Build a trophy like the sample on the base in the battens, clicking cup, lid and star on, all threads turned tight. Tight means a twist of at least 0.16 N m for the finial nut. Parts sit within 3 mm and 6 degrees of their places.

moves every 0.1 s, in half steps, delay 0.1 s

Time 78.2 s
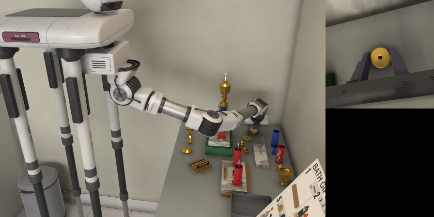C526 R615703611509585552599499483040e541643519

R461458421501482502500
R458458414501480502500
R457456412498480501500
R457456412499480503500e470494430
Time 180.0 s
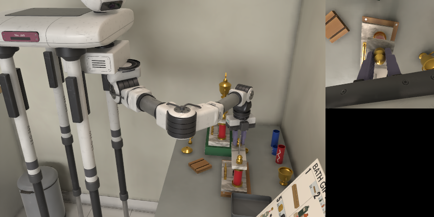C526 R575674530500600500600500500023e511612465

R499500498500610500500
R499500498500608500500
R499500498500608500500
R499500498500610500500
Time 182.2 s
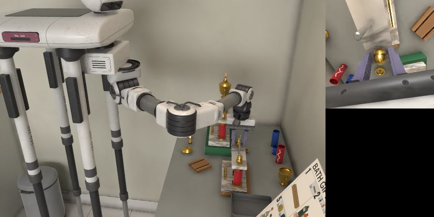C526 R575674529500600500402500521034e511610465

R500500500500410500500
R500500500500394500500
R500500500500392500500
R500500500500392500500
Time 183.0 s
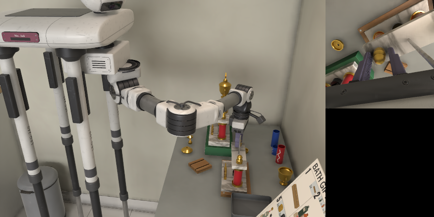C526 R575674530500600500478500402034e511609465

R500500500500394500500
R500500500500394500500
R500500500500392500500
R500500500500392500500
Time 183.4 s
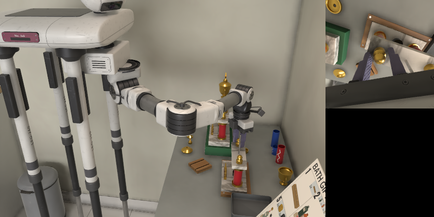C526 R575674530500600500556500417034e511609465

R500500500500392500500
R500500500500392500500
R500500500500392500500e499528498
R500500500500392500500
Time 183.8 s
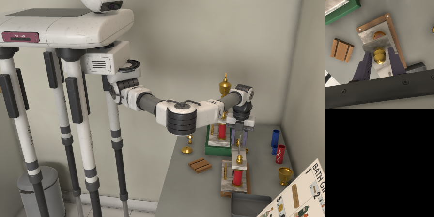C526 R575674530500600500599500484034e511611465

R500500500500392500500
R500498500500392500500
R500500500500394500500
R500500500500394500500
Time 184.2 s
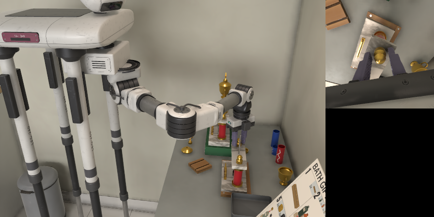C526 R575674530500600500579500561034e511612465

R500500500500392500500
R500500500500392500500
R500500500500392500500e503504501
R500500500500392500500
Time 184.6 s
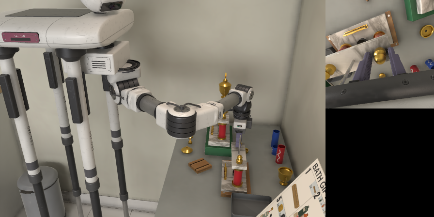C526 R575674530500600500520500598034e511611465

R500500500500400500500
R500500500498438501500
R500500500
R500500500500498500500
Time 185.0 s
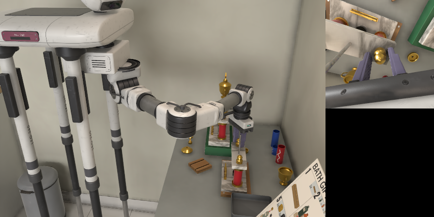C526 R575674530500600500462500593034e511611465

R500500500500500500479
R500500500
hold
hold
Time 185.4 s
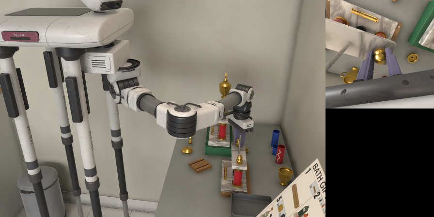C526 R575674530500600500462500593024e511611465

hold
hold
R500500500500546500500
R500500500500590500500
R500500500499606498500e499506498
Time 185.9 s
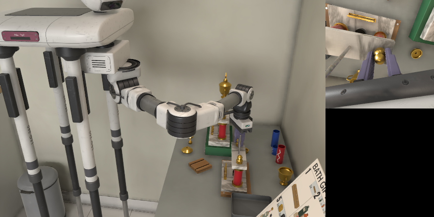C526 R575674530499600500495500600023e511611465

R499500498499608498500
R499500498500608500500
R499500498500608500500
R499500498500608500500
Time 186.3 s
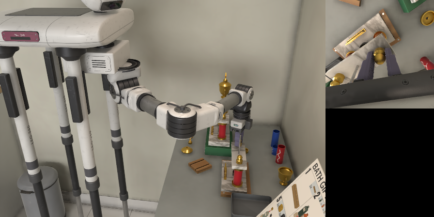C526 R575674530500600500561500579023e511612465

R499500498500608500500
R499500498500608500500e499506498
R499500498500608500500
R499500498499608498500
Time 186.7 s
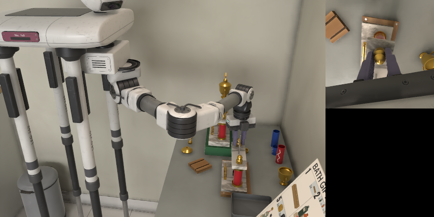C526 R575674530499600500600501509023e511612465

R499500498499608498500
R499500498500608500500
R499500498500608500500
R499500498500608500500
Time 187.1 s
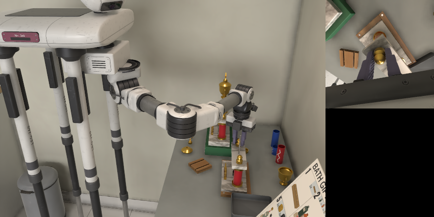C526 R575674530500600500568500426023e511612465

R499500498500606500500
R499500498500606500500
R499500498500608500500
R499500498500608500500
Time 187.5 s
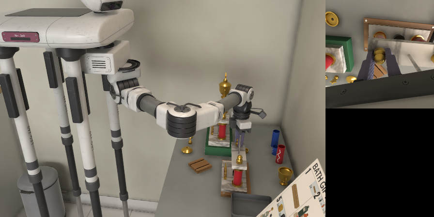C526 R575674530500600500493500400023e511611465

R499500498500608500500
R499500498500608500500
R499500498500608500500
R499500498500608500500
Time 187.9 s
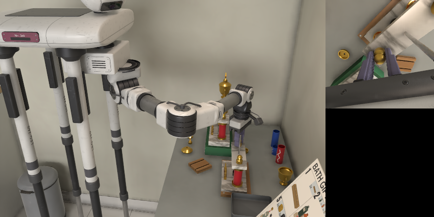C526 R575674530500600500423500437023e511610465

R500500500500608500500
R500500500500608500500
R500500500500600500511
R500500500500564500500
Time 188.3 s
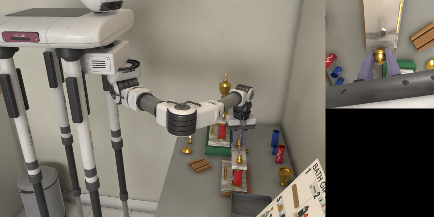C526 R575674530500600500401500510023e511610465

hold
hold
R500500500500500500500
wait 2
R500500500500456500500
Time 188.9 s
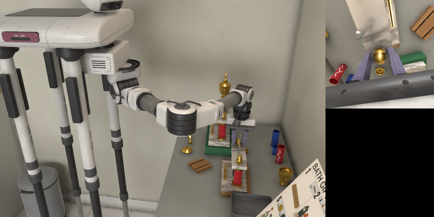C526 R575674530500600500402500521034e511609465

R500500500500414500500
R500500500500400500500
R500500500500398500500
R500500500500398500500
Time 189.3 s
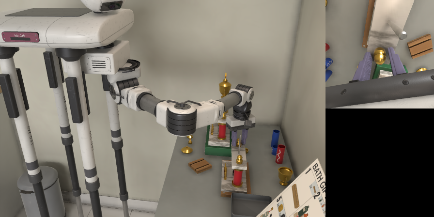C526 R575674530500600500412500452034e511609465

R500500500500398500500
R500500500500398500500
R500500500500398500500
R500500500500398500500
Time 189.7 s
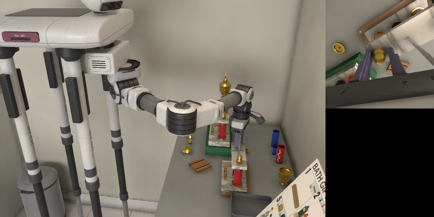C526 R575674530500600500470500404034e511609465

R500500500500398500500
R500500500500398500500
R500500500500396500500
R500500500500396500500
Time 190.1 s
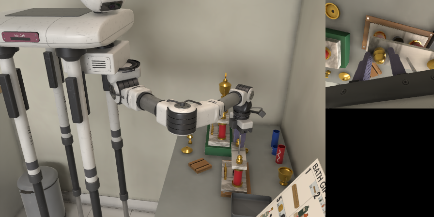C526 R575674530500600500546500411034e512609465

R500500500500398500500
R500500500500398500500
R500500500500398500500e498532496
R499500498500398500500
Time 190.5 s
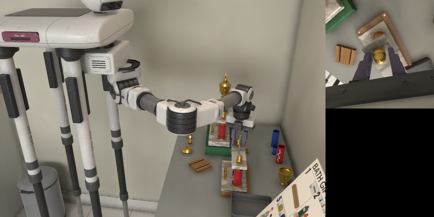C526 R575674530500600500592500460034e512608465

R500500500500406500500
R500500500500442500500
R498500501500480500500
R500500500
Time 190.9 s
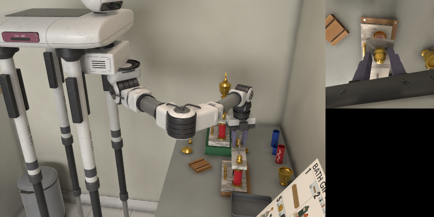C526 R575674530500600500599500514034e511612465

R500500500500500500479
hold
hold
hold
hold
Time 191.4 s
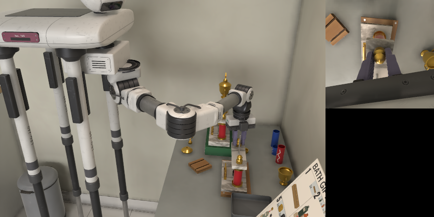C526 R575674530500600500599500514023e511612465

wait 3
R500500500500542500500
R500500500500586500500
R500500500500602500500
R500500500500598500500
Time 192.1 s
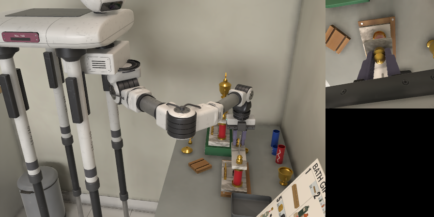C526 R575674530500600500599500483023e511612465

R500500500500574500500
R500500500500550500500
R500500500500538500500
R502500499500534500500
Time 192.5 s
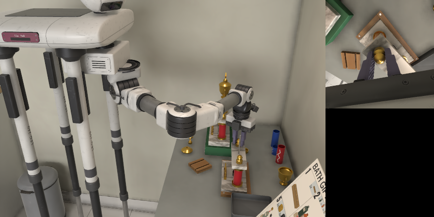C526 R575674530500600500572500430022e511611465

R502500499500534500500
R502500499500536500500
R502500499500536500500
R502500499500534500500
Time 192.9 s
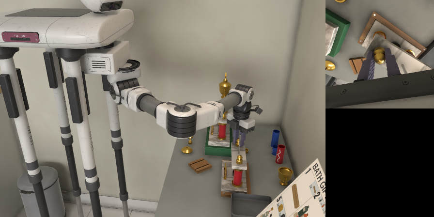C526 R575674530499600500551500414022e511611465

R502500499500534500500
R502500499499536498500
R502500499499536498500
R502500499500534500500
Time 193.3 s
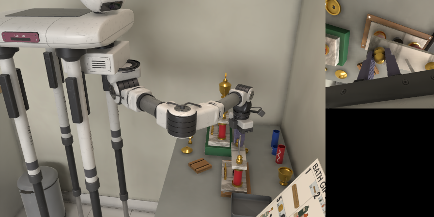C526 R575674530500600500528500404022e511611465

R500500500500492500500
hold
hold
hold
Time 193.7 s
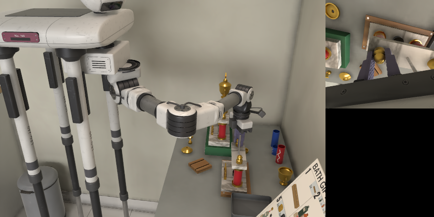C526 R575674530499600500527500404022e511611465

hold
R500500500500512500500
R500500500499524498500
R500500500499532498500
R500500500500532500500
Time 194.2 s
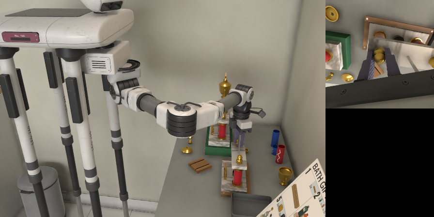C526 R575674530500600500517500401022e511611465

R500500500500520500500
hold
hold
R500500500500514500500
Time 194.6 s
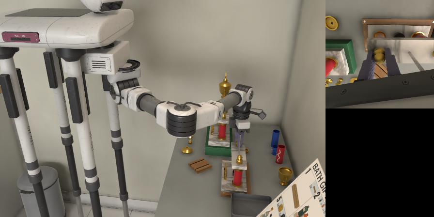C526 R575674530500600500505500400022e511610465

R500500500500526500500
R500500500500528500500
R500500500500526500500
R500500500500518500500
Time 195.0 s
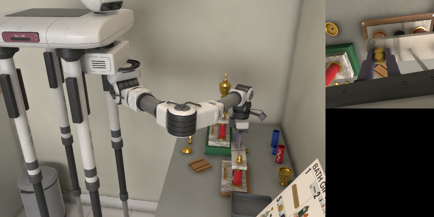C526 R575674530500600500492500400022e511610465

hold
hold
R500500500500502500512
hold
hold
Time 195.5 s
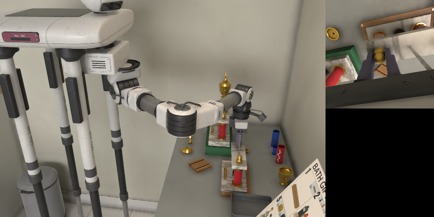C526 R575674530500600500484500401022e511610465

hold
hold
hold
R500496500
R500472500
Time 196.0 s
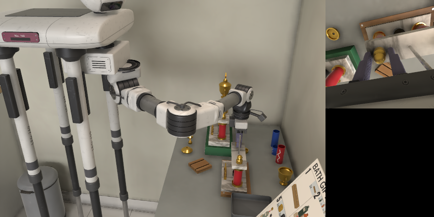C526 R575674530500600500484500401034e511610465

R502450499
R506452499499496498500
R514468503499490498503
R529494507500480496500
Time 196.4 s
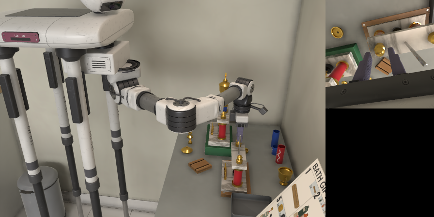C526 R576666530501600500486500401034e512605466

R543514510500472491504
R550524511500468489500
R553524512500466489506
R553524512500466491500
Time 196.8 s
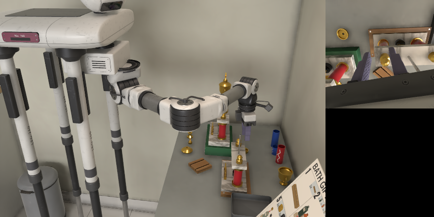C526 R585668532507600501507500400040e516608469

R553524512502466490500
R549524513502466490500
R544526516502466490503
R538524518504466489500
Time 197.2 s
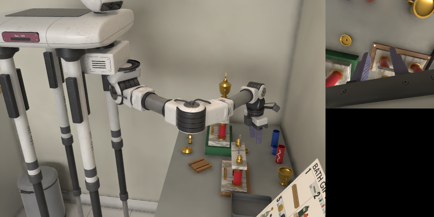C526 R596674535513599505533500405043e521613473

R533524521504466489500
R526524524504466489500
R519524529505466491504
R512524532507466491500e502534506
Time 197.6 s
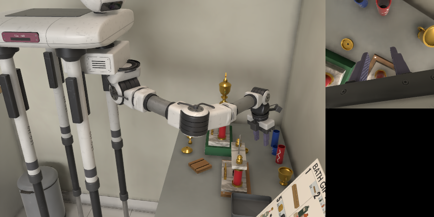C526 R603679539517598511553500415043e523616475

R506524534508466492500
R497524538508466492500
R492524541508466492504
R484524544508466494500
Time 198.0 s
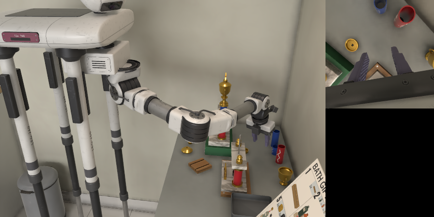C526 R604685548519596522576500435051e523624476

R479524546508466494500
R475524548508466494500
R473524549509466496503
R471524549510466498500
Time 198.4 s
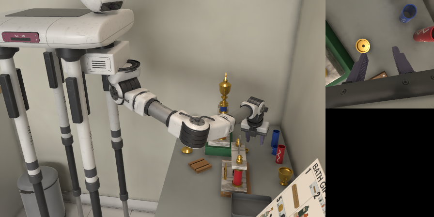C526 R599690558516593532590500457054e523630478

R472526547510468498500
R474528542507470497500
R480530535507476497500
R487526521504486500500
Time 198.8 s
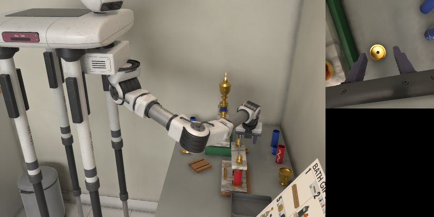C526 R593696568509591541598499479054e523636480

R495524509503494501500
R499514503
hold
hold
